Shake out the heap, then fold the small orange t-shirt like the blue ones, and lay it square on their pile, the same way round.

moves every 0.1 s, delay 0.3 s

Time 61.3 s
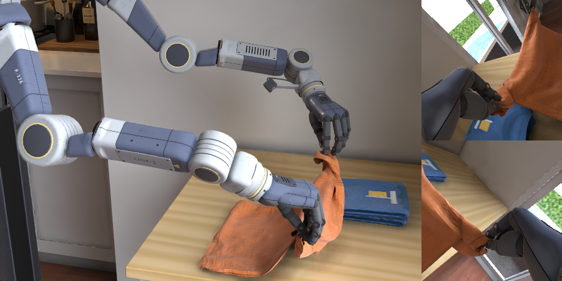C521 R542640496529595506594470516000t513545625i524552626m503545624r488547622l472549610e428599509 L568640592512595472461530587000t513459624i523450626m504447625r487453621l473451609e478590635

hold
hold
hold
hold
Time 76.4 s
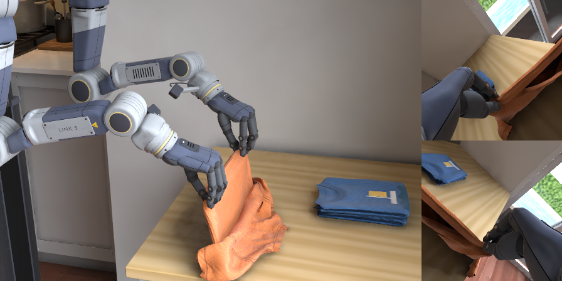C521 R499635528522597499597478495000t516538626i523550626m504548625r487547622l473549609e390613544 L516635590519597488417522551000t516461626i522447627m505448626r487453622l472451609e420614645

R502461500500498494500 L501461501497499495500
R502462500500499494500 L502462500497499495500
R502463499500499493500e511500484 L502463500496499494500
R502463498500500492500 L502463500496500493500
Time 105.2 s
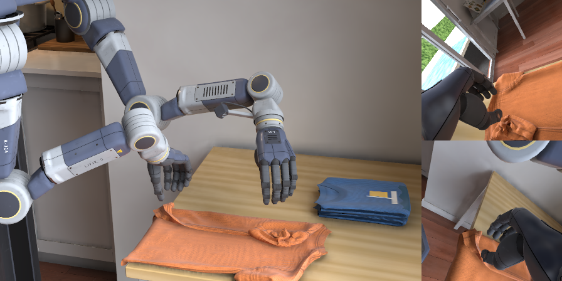C521 R472657577503600508536492593028t515526624i521569625m504569625r487569621l472571609e396640538 L529646548501599483492517598028t515475624i521432626m504432625r487431621l472429609e461620609

R512507526497504501500t500502499i500499500m499500500 L505522522509509500500t501491498i499506498m500502499
R511508525497504501500t501509498i500496499m500498500 L504522520509509500500t500499500i500502500m500501500
R508508520498503500500t500502499i500499500m500499500 L503520516508508499500t500494499i500503499m500503500
R505508514498503500500t500506498i500497499e512498496 L501519511508508499500t499502500i500498500m500499500
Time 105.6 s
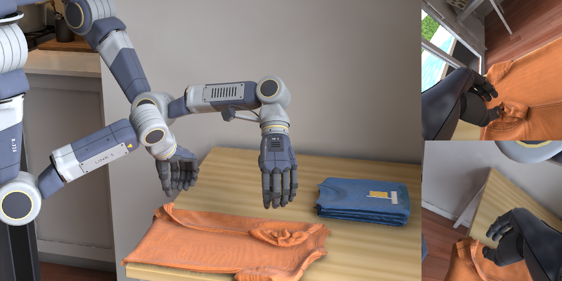C521 R476659586501600504541495591017t515532624i521563625m504564625r487563621l472565609e402639534 L530653555501600494504506600016t515469624i521438626m504438625r487436621l472435609e465619611

R502509507t499495501i500500501m500499500e505499497 L500517505t500502501i500497500m500499500
R499511501t500500501i500499500 L499516502i500497501m500499500
R498512500t500504499i500498499m500499499 L499515501t500502501
R498511500t500497501i500501500m500499500 L499514501
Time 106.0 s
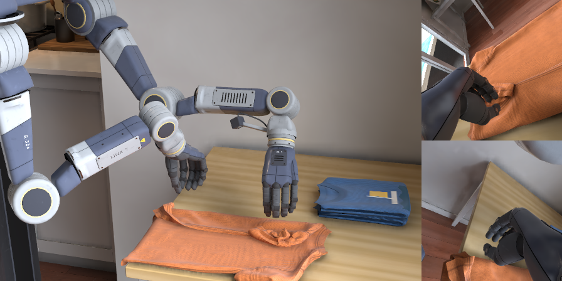C521 R480663595500600500545500589010t516537623i521561625m504562625r487562621l472564609e410638532 L532662562501600507517493598008t515464623i521442625m504439625r487438621l473436609e469616613

R498509500m500500501 L499511500
R498507500 L499508500
R497504499 L498503498
R496502498 L498500496
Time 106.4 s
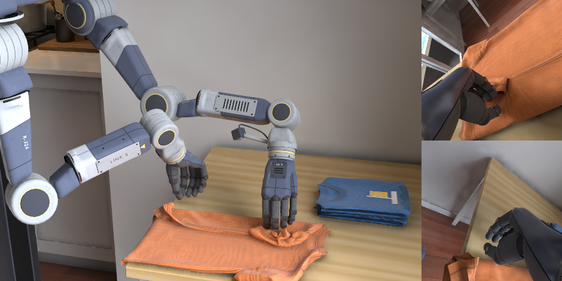C521 R480668595500600500546500589007t515538623i521559624m504561624r487562621l472564609e408639533 L532670563501600508518492598014t515468625i521439626m504438625r487438621l473436609e470616613

R495500496 L497499493
R493500493 L496499491
R492500490 L495499489
R491500490 L495499487
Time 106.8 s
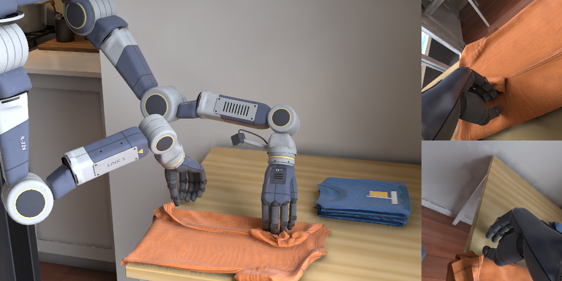C521 R479670594500600500546500589014t515532624i521561625m504562626r487562621l472564609e405639533 L532672562501600508518492598014t515468625i521439626m504438625r487438621l473436609e470616613

R490501489 L495499485
R490500488 L494499484
R491500488 L494499485
R490500488 L494499486
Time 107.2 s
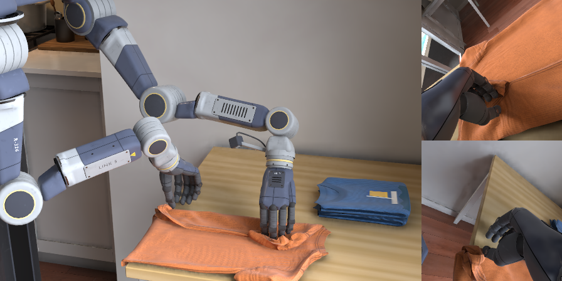C521 R476670591500600500546500589014t515532624i521561625m504562626r487562621l472564609e400640536 L531672557501600508518492598014t515468625i521439625m504438625r487438621l473436609e470615611

R489501488 L495499486
R488501487 L494499485
R487501486 L493499483
R486501485 L493499482
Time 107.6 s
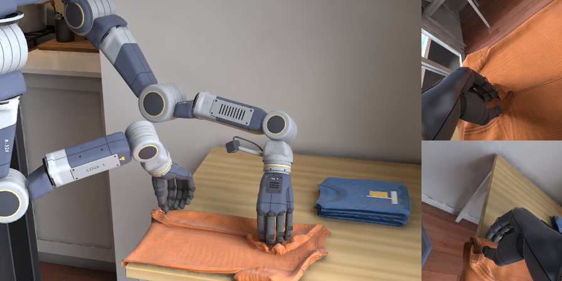C521 R472671585500600500546500589014t515532624i521561625m504561626r487562621l472564609e392640540 L528672550501600508518492598014t515468625i521439626m504438625r487438621l473436609e470613608

R487501486 L494499484
R488501487 L494498485
R490500490 L494498488
R493499493 L496498492
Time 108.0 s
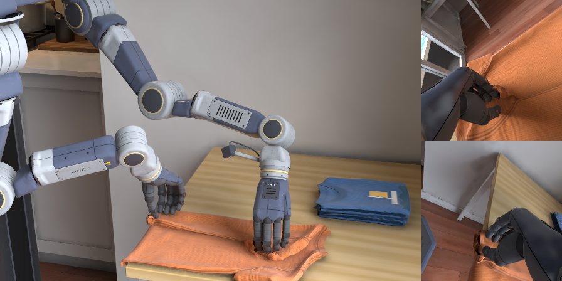C521 R467671579500600500546500589014t515532624i521561625m504561626r487562621l472564609e384639546 L526672542501600508518492598014t515468625i521439625m504438625r487438621l473436609e470610605

R497495496 L496493496499498500500
R500491498 L496487499498496500500
R502485498 L496481500497495500500
R503479498 L496475501497494500500e488510499
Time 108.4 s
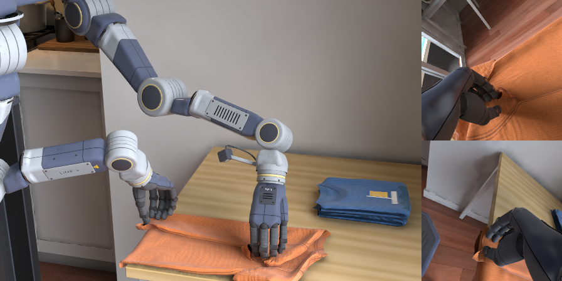C521 R463671574500600500546500589014t515532624i521561625m504561626r487562621l472564609e380638550 L524671537501600508518492598014t515468625i521439625m504438625r487438621l473436609e470607602

R503477499 L496472501497494500500
R503477499 L496472501497494501500
R502479499 L496475501497495501500
R502484499 L497480501498495500500
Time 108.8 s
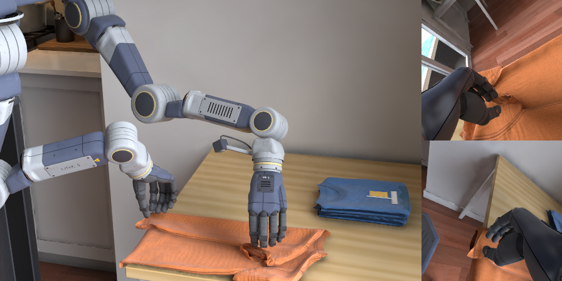C521 R464665572500600500546500589014t515532624i521561625m504561626r487562621l472564609e383639547 L523663536501600504510496599014t515468625i521439626m504438625r487438621l473436609e465613602

R501491500 L498489501499497500500
hold
hold
hold
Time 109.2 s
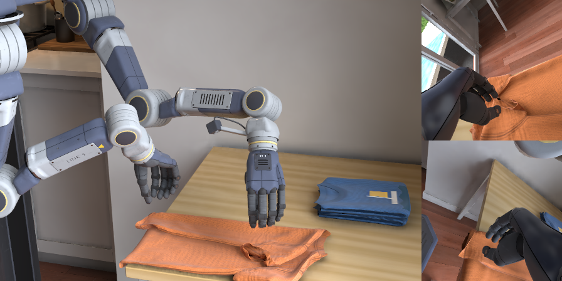C521 R465656572500600500546500589014t515532624i521561625m504561626r487562621l472564609e389640543 L522653536500600500501500600014t515468625i521439626m504438625r487438621l473436609e462615603

R502502500500498500500 L501503505500502500500
R505505499500496500500 L504506511500505500500
R507506499500496500500 L506509515500506500500
R509507499500496500500 L507511518500506500500
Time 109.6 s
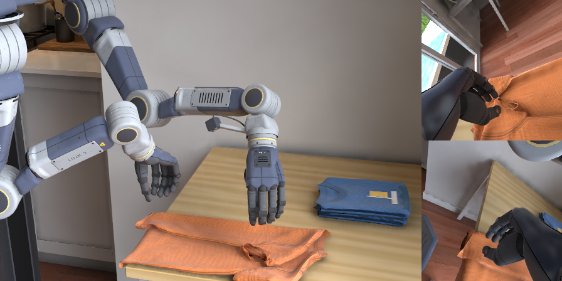C521 R465656572500600500545500589014t515532624i521561625m504561626r487562621l472564609e389640543 L522652536500600500501500600014t515468625i521439626m504438625r487438621l473436609e462615602

R509509498500495500500 L507513520500506500500
R509510498500495500500 L507513520499506500500
R509510498500496500500 L506513519500506500500
R508510499500496500500 L506513517500505500500
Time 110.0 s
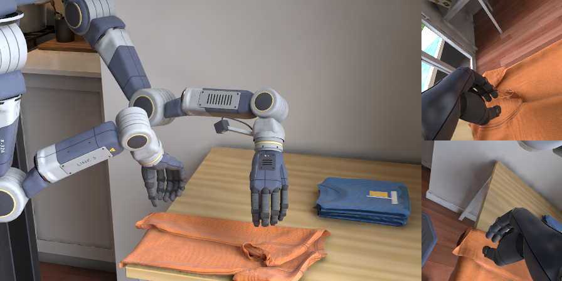C521 R469659571500600500539500592014t515532624i521561625m504561626r487562621l472564609e393640540 L525657543500600500510500599014t515468625i521439626m504438625r487438621l473436609e464615605

R505510499500496499500 L505513513500505500500
R503510500500496499500 L503513509500505500500
R501510500500497500500 L501512505500504499500
R500511501 L499512503
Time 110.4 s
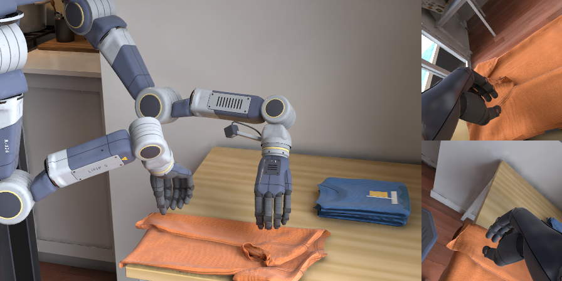C521 R473664570499600500533500594014t515532624i521561625m504561626r487562621l472564609e397640537 L528663551500600500519500598014t515468625i521439626m504438625r487438621l473436609e467615609

R499512501 L498511501500500500500
R499512501 L499511501
R499509500 L499508501
R499506501 L499505502
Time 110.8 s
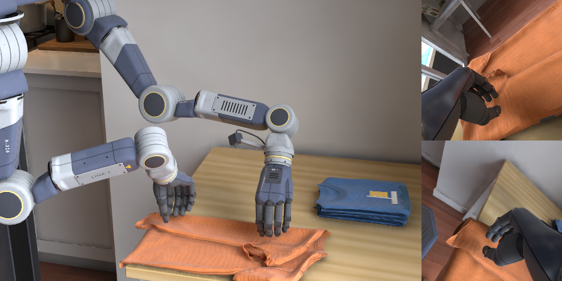C521 R474669570499600500529500596014t515532624i521561625m504561626r487562621l472564609e398640537 L528669553500600500523500597014t515468625i521439626m504438625r487438621l473436609e469614610

R500502502 L500503503
R500500503 L500501504
R500500505 L501499506
R501500506 L501499508
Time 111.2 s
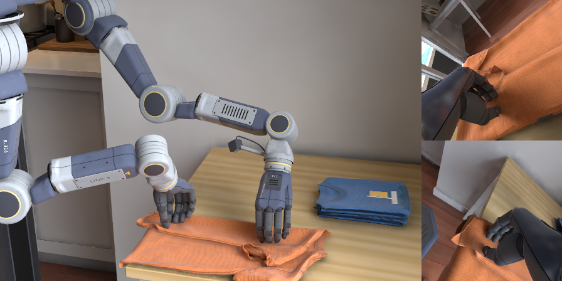C521 R474672570499600500530500596014t515532624i521561625m504561626r487562621l472564609e396640538 L528672553500600500523500597014t515468625i521439626m504438625r487438621l473436609e469614610

R501500507 L501499510
R501500508 L502499510
R501499507 L502499510
R501499506 L501499509
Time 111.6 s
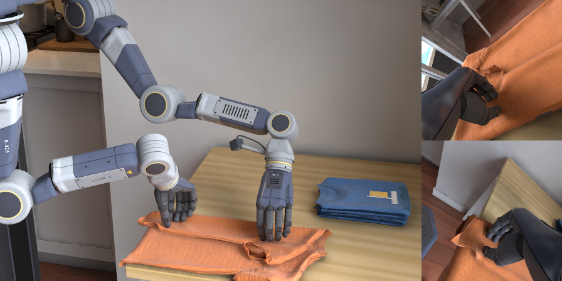C521 R475672572500600500530500596014t515532625i521561625m504561626r487562621l472564609e397640537 L529672556500600500523500597014t515468625i521439626m504438625r487438621l473436609e470615611

R501500506 L501500508
R501500505 L501500506
hold
hold
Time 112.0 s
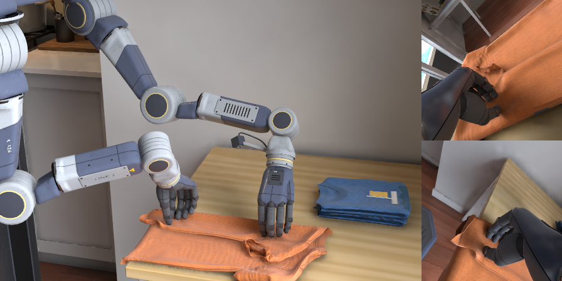C521 R475672575499600500530500596014t515532625i521561625m504561626r487562621l472564609e398640536 L530672559500600500523500597014t515468625i521439626m504438625r487438621l473436609e470616613

L499499501
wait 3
R499494500
R499488499
R500483499
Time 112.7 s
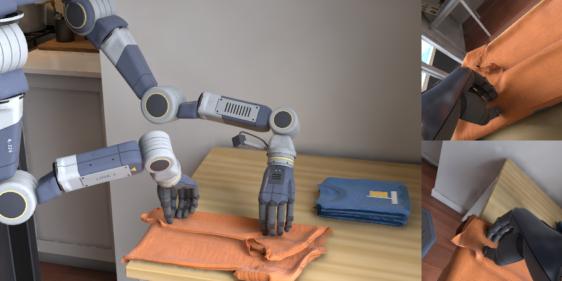C521 R476672576499600500530500596014t515532625i521561625m504561626r487562621l472564609e399640536 L531672561500600500523500597014t515468625i521439626m504438625r487438621l473436609e470616614

R501482498
R501485497
R502489496
R506494491500503500500
